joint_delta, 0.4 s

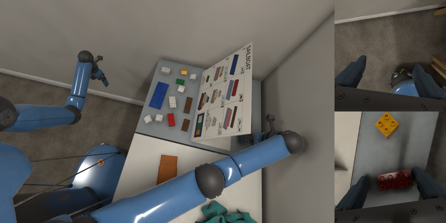R joints 23 70 28 19 -93 106, 743 -419 781, 19 26 -95, 79 -61 0, 91. L joints 35 16 96 1 -111 158, 449 472 599, 3 0 -100, 22 -98 1, 94. Torso joints 412. Base. Camera 296 -249 1512, 32 25 -91, 70 -71 5

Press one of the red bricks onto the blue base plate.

R501503492500504498460 B500500500
